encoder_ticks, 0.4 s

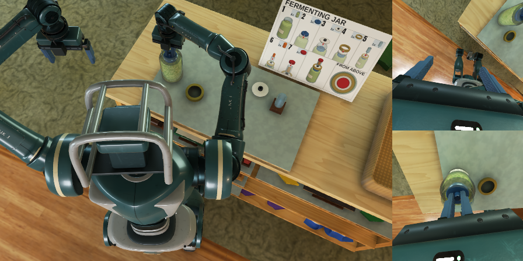R joints 104 10 -106 64 -71 84 -113, 553 -44 171, 0 1 -100, -28 -96 -1, 15. L joints -21 137 56 100 138 -102 47, 352 223 418, 0 0 -100, 0 -100 0, 110. Torso joints 376. Base. Camera -239 -152 1292, 39 0 -92, 2 -100 0
3236,2165,838,2779,1239,3003,765,15,1811,3609,2687,3187,3623,891,2587,110,376,0,0,2048

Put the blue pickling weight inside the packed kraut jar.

3252,2168,848,2779,1247,3020,768,25,1812,3609,2687,3188,3623,891,2588,110,376,0,0,2048
